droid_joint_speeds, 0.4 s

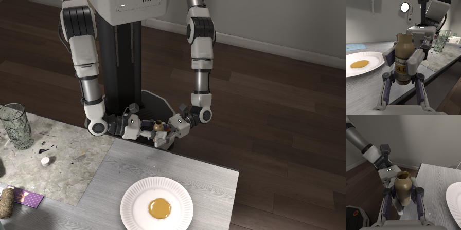R joints 100 12 81 92 -72 19, 641 -145 108, 32 91 -25, 94 -34 -1, 31. L joints 78 -19 43 112 -71 30, 640 -167 71, 17 -99 -1, -99 -17 0, 31. Torso joints 658. Camera 1295 -514 939, -60 38 -71, 47 88 7

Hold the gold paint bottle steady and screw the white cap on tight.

[0.01, 0.00, 0.02, 0.02, 0.02, -0.01, 0.40, 0.00, 0.00, -0.01, 0.00, 0.00, 0.01, 1.00, 0.000]
